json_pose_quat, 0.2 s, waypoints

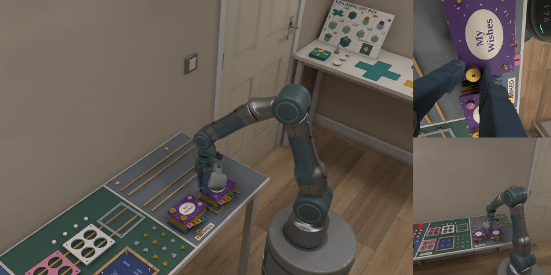R 443 -25 882, -8 9 -99, -70 70 12, 30. Base. Camera 90 1227 2148, 22 -76 -61, -95 -31 4
{"arm": {"position": [0.443, -0.025, 0.882], "rotation": [0.021, 0.382, -0.922, -0.058], "gripper": 0.030}, "base": [0.000, 0.000, 0.000]}

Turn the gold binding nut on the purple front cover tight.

{"arm": {"position": [0.440, -0.032, 0.882], "rotation": [0.041, 0.608, -0.792, -0.050]}}
